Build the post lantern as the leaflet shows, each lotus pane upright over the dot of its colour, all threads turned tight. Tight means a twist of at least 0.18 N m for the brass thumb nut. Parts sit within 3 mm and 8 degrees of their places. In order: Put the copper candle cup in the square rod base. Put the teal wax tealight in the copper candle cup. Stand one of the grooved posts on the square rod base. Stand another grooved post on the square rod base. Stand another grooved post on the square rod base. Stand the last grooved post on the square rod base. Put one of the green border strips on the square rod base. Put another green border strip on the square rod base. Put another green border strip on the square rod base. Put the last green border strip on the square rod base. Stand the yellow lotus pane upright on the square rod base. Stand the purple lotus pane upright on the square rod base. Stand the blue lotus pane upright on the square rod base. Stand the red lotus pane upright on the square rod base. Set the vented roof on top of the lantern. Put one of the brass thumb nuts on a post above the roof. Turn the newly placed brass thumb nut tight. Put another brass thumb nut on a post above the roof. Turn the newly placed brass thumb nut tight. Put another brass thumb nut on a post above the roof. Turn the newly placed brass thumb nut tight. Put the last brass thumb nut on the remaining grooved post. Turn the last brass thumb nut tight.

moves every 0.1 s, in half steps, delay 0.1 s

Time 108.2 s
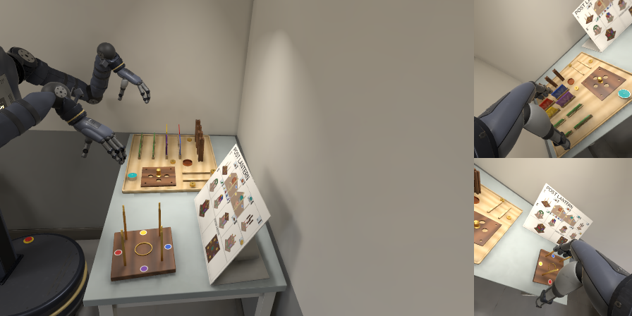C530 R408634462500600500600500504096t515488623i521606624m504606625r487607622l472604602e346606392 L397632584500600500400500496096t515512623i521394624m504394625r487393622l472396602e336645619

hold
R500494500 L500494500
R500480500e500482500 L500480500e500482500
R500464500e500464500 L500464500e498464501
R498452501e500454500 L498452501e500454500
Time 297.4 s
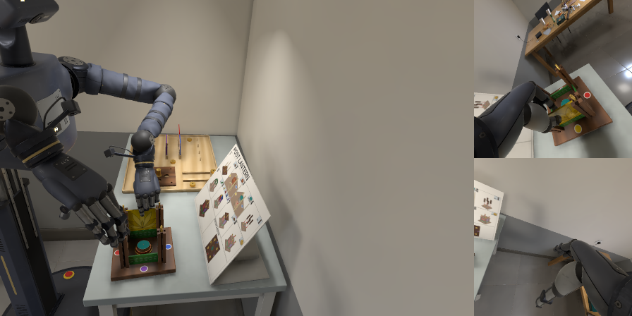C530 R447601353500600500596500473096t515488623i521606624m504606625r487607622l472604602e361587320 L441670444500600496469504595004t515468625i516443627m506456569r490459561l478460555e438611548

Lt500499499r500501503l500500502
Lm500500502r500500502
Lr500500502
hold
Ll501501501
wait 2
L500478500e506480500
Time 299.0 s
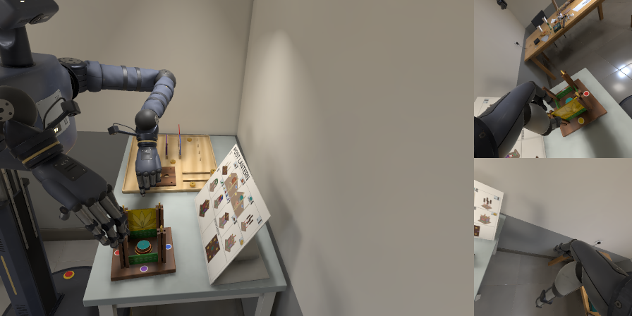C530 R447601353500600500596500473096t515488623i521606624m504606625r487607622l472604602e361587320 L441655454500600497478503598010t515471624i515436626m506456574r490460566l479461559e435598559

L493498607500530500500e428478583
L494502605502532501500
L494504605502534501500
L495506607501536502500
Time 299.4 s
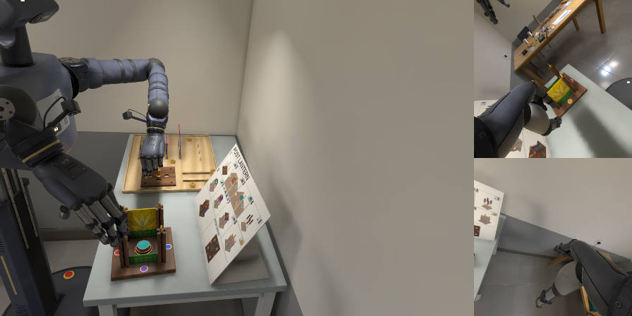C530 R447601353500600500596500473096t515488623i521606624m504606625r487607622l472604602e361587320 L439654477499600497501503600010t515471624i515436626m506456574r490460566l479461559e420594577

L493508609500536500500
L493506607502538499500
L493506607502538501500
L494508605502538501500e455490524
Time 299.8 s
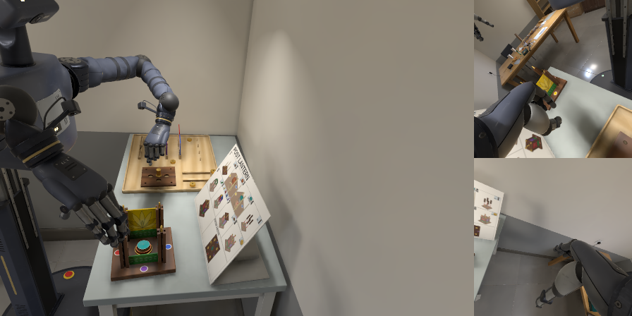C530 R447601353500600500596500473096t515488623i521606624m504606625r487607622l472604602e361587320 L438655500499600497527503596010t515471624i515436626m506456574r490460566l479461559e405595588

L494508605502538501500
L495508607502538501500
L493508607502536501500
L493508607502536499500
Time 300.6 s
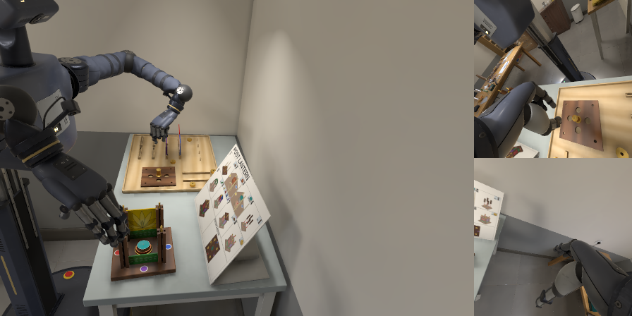C530 R447601353500600500596500473096t515488623i521606624m504606625r487607622l472604602e361587320 L434658546499600498573502568010t515471624i515436626m506456574r490460566l479461559e389593595

L493514609504536499500
L493518607504534501500e493492504
L493522607502534501500
L494528605502532499500
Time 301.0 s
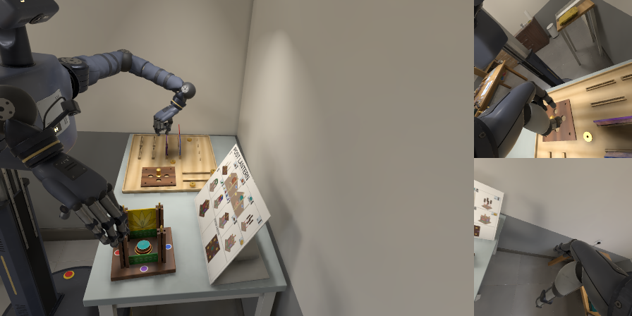C530 R447601353500600500596500473096t515488623i521606624m504606625r487607622l472604602e361587320 L433661568499600499588501547010t515471624i515436626m506456574r490460566l479461559e385593596

L494538597504530499500
L496546580504526501500
L495548559502520501500
L496542534502514499500
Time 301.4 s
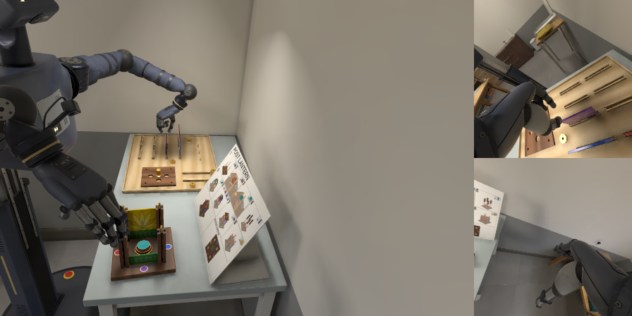C530 R447601353500600500596500473096t515488623i521606624m504606625r487607622l472604602e361587320 L431669588499600499596501527010t515471624i515436626m506456574r490460566l479461559e385593596

L500532515502510499500
hold
L500504500
L498500501502500499500
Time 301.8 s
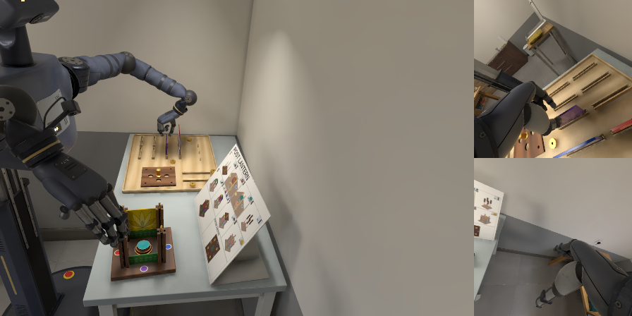C530 R447601353500600500596500473096t515488623i521606624m504606625r487607622l472604602e361587320 L431676593499600499598501519010t515471624i515436626m506456574r490460566l479461559e387595595

hold
hold
hold
L504512501
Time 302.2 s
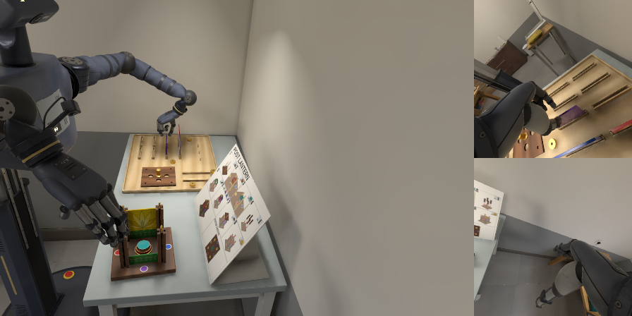C530 R447601353500600500596500473096t515488623i521606624m504606625r487607622l472604602e361587320 L431676593500600500598500519010t515471624i515436626m506456574r490460566l479461559e387595595

L508522500
L506526500
L504524499t500497500i500503500
L500520500i500505499m500500499r500500499
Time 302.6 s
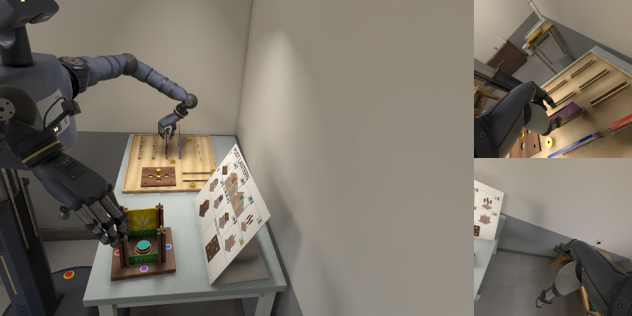C530 R447601353500600500596500473096t515488623i521606624m504606625r487607622l472604602e361587320 L432680593499600500598501519010t515471624i515436626m506456574r490460566l479461559e389596594

L500516500i500503500m500501500r499500500
L500508500t500498499i500504499m500500499r500500499
Lt500497499i500504499m500500497r500499498l500500498
L500500500t500499500i500502500m499500500r501500500l500500501
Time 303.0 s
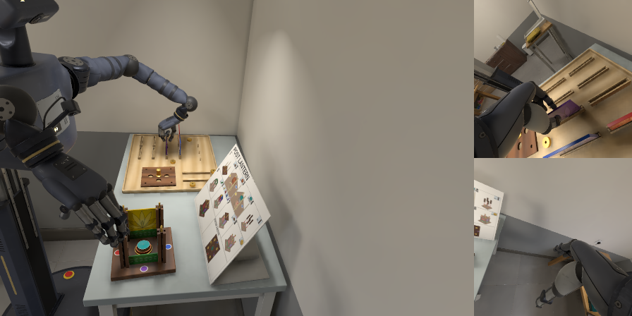C530 R447601353500600500596500473096t515488623i521606624m504606625r487607622l472604602e361587320 L432683593499600500598501519004t515468624i516441625m506457574r490460565l479461559e390597594

Lt500498500i500502500m500500499r500500499l500500499
Lt500498501i500502501m500500502r500500502l500500501
Li500504501
Lt500497501i501504501
Lt500496500i501506499
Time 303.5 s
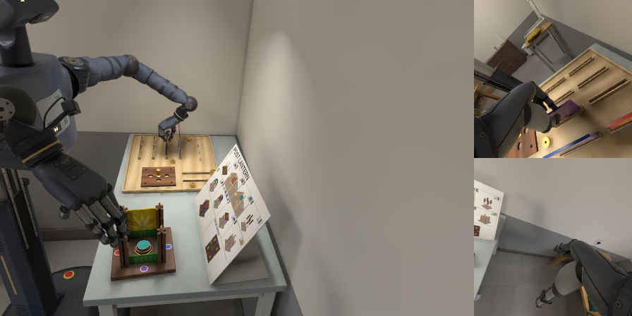C530 R447601353500600500596500473096t515488623i521606624m504606625r487607622l472604602e361587320 L432683593500600500598500519000t515465624i516444626m506457574r490460566l478461559e390597594

Lt500495500
Lt500499499
Lt500495498i501506498m500500499r500500498l501500499
Lm500500497r500500497l501500498
hold
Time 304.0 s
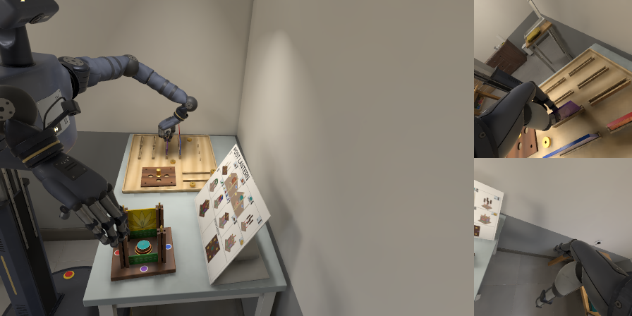C530 R447601353500600500596500473096t515488623i521606624m504606625r487607622l472604602e361587320 L432683593500600500598500519000t515463624i517447626m506456574r490460566l479461559e390597594

L500496500m500500497r500500497l500500498
L500478500
L499456498m500500497r500499498l500499498
L500450492
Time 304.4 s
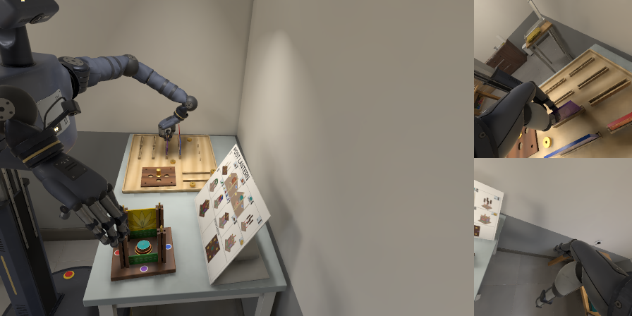C530 R447601353500600500596500473096t515488623i521606624m504606625r487607622l472604602e361587320 L432681593500600500598500519000t515463624i517448626m506456570r490460562l479461557e390597594

L499454482502496499500
L504458453500488500500
L507460424500480500500
L510464404500478500500
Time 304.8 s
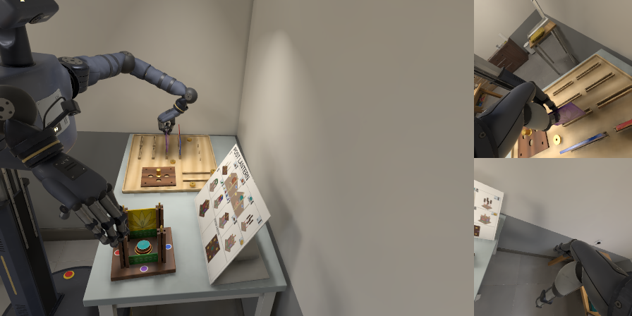C530 R447601353500600500596500473096t515488623i521606624m504606625r487607622l472604602e361587320 L433671588500600500597500523000t515463624i517448626m506456568r490459561l479460555e386594595

L508468397500476500500e514490498
L510470394498474501500
L510470394498472501500
L510474394498472501500
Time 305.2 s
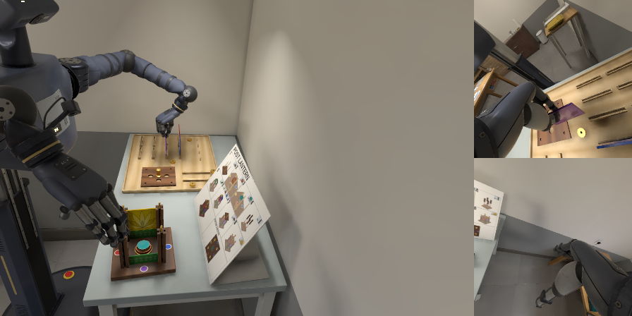C530 R447601353500600500596500473096t515488623i521606624m504606625r487607622l472604602e361587320 L435664566500600501592499540000t515463624i517448626m506456568r490459561l479460555e389593595

L510476394498470501500
L509476392498470501500
L509476392498470501500
L509476392498470499500
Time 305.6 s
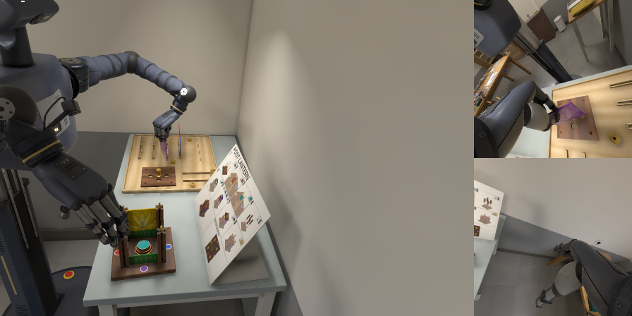C530 R447601353500600500596500473096t515488623i521606624m504606625r487607622l472604602e361587320 L437659546500600501582500557000t515463624i517448626m506456568r490459561l479460555e394593593

L509476392498468499500e537492484
L509476392498468501500t502496499r500500499
L511476392498468501500
L511478392498468499500
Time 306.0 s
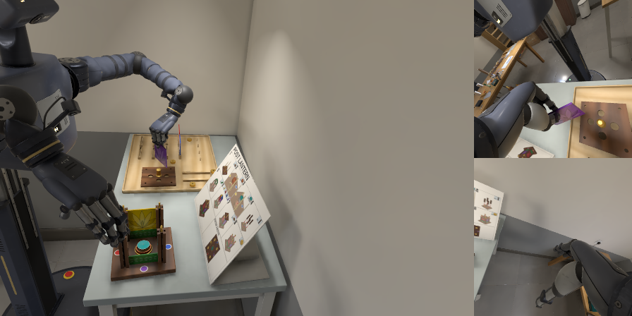C530 R447601353500600500596500473096t515488623i521606624m504606625r487607622l472604602e361587320 L439653523500600501568499574000t515463624i517448626m506456568r490459561l479460555e403592589

L511478392499468498500
L511476392499468498500e556492463
L511476392498466499500e554486461
L509478392498466499500e556486454
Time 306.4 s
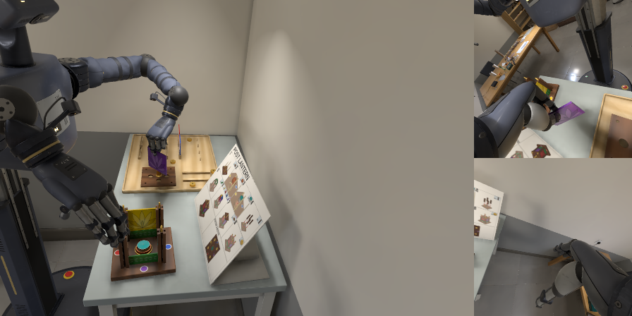C530 R447601353500600500596500473096t515488623i521606624m504606625r487607622l472604602e361588320 L441648497500600501546499589000t516463624i517448626m506456568r490459561l479460555e414592582

L511478392498468499500e560482445
L509478392498470499500e561478439
L511476390498470499500
L511480390499470498500
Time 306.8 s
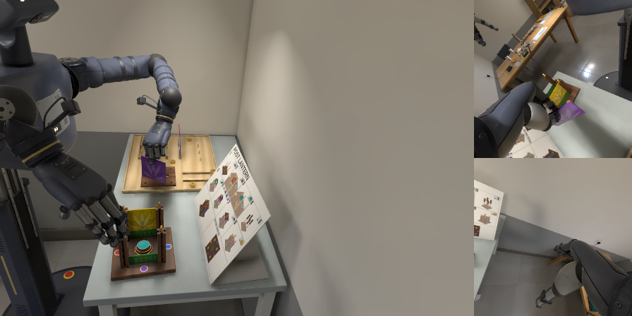C530 R447601353500600500596500473096t515488623i521606624m504606625r487607622l472604602e361587320 L443643474500600501524499597000t516463624i517448626m506456568r490459561l479460555e427588571

L511480390499470498500
L511482390498470499500e549464411
L511484392498472499500e543464404
L511486392499472498500e537468397
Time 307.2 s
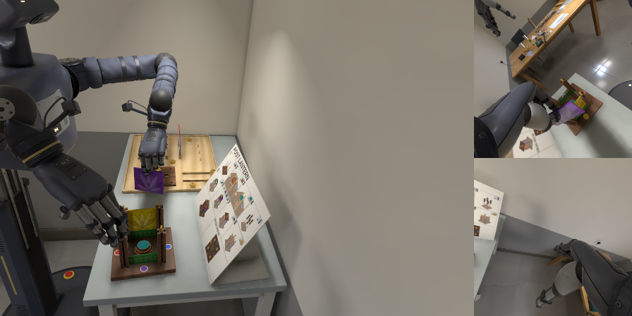C530 R447601353500600500596500473096t515488623i521606624m504606625r487607622l472604602e361587320 L445638450500600501502499600000t516463624i517448626m506456568r490459561l479460555e439581553

L513490389499474498500e531472395
L512500394498476499500
L510510404498478499500
L507528432499484498500
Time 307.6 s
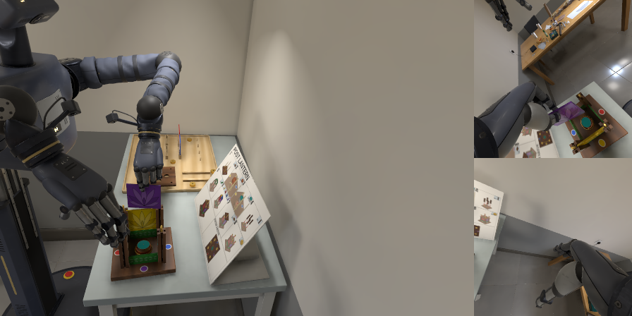C530 R447601353500600500596500473096t515488623i521606624m504606625r487607622l472604602e361587320 L447637427499600501483499599000t516463624i517448626m506456568r490459561l479460555e446576530

L504540460499488498500
L504540483
L503532497
L501518502
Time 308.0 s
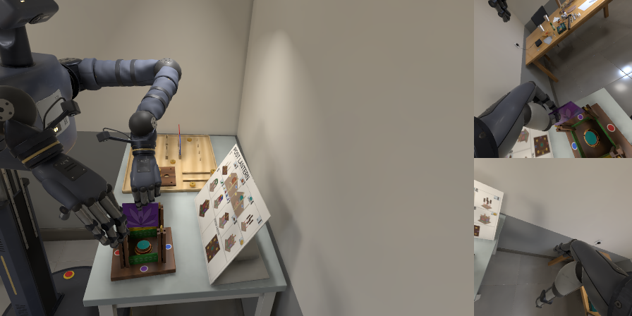C530 R447601353500600500596500473096t515488623i521606624m504606625r487607622l472604602e361587320 L448644417499600501474499597000t516463624i517448626m506456568r490459561l479460555e448579519

hold
L500500500
hold
hold
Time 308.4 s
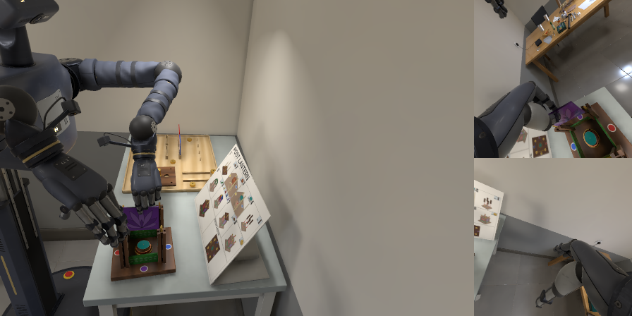C530 R447601353500600500596500473096t515488623i521606624m504606625r487607622l472604602e361587320 L449646417500600500474500597000t516463624i517448626m506456568r490459561l479460555e448581519

hold
L498500501498496494500e499490496
L498500499496492491500e499490496
L496500499495492489500
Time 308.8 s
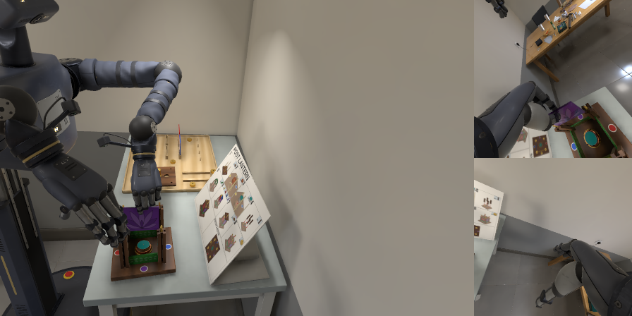C530 R447601353500600500596500473096t515488623i521606624m504606625r487607622l472604602e361587320 L449646417502600500473500596000t516463624i517448626m506456568r490459561l479460555e448580519

L496502501495492489500
L498506501498494492500
L498508501
L496506499
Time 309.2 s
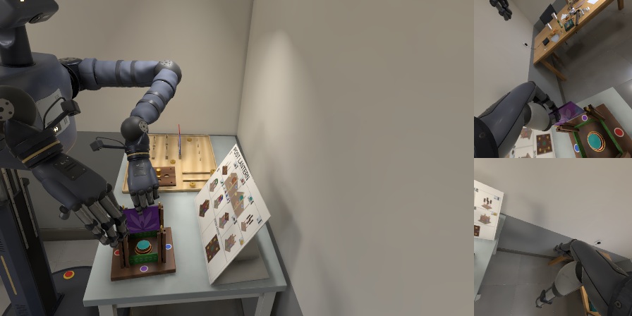C530 R447601353500600500596500473096t515488623i521606624m504606625r487607622l472604602e361587320 L448647417509600497468505594000t516463624i517448626m506456568r490459561l479460555e448580519

L491504498
L493504498499500502500
L498504499499500504500
L502506501498500507500
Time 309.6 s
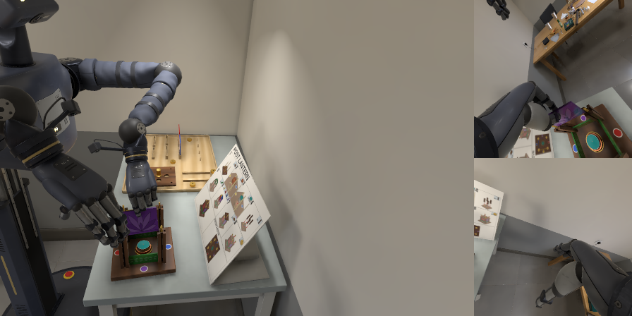C530 R447601353500600500596500473096t515488623i521606624m504606625r487607622l472604602e361587320 L447648417509600497468505594000t516463624i517448626m506456568r490459561l479460555e448582518

L507508502498500507500
L509510504498500507500
L507508502499500504500
L502504501
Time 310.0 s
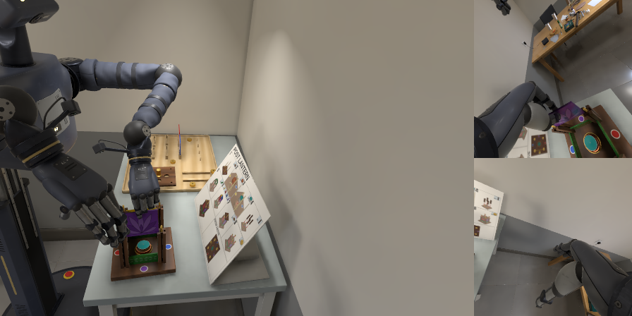C530 R447601353500600500596500473096t515488623i521606624m504606625r487607622l472604602e361587320 L448650417504600496467505594000t516463624i517448626m506456568r490459561l479460555e448583520

hold
hold
L500522500501500502500e500506494
L500544500502500501500
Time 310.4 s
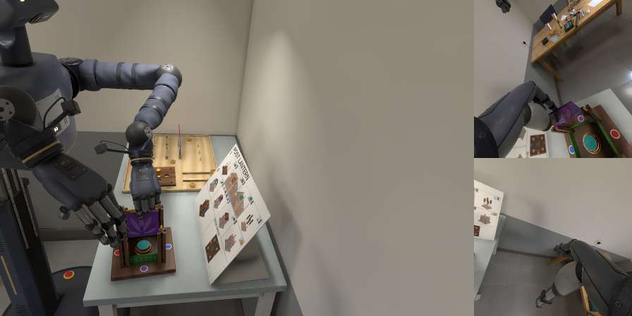C530 R447601353500600500596500473096t515488623i521606624m504606625r487607622l472604602e361587320 L448651417503600496467505594000t516463624i517448626m506456568r490459561l479460555e448584520

L500556500
L500560500
L500558500
L499550502
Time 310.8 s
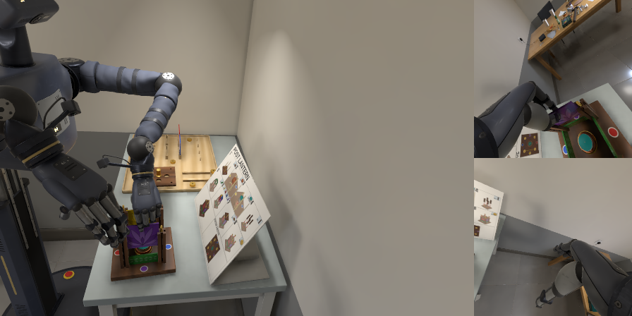C530 R447601353500600500596500473096t515488623i521606624m504606625r487607622l472604602e361587320 L449663417502600497467504594000t516463624i517448626m506456568r490459561l479460555e448591518

L499536502
L500522500t500496499i500503499
L500512500t500499500i500501500
Lt500501500i500499500
